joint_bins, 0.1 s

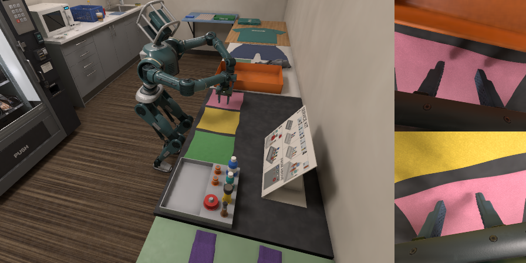R joints 89 27 -93 83 -86 80 -33, 519 -93 39, 0 12 -99, -100 4 1, 50. L joints 104 25 -118 82 -68 66 -42, 524 110 35, -1 -10 -99, 100 -3 -1, 51. Torso joints 300. Base. Camera 675 -1416 863, -20 74 -64, 97 25 -2

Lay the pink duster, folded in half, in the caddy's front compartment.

129 128 125 127 130 125 127 116 127 128 128 128 127 127 128 119 127 128 128 128
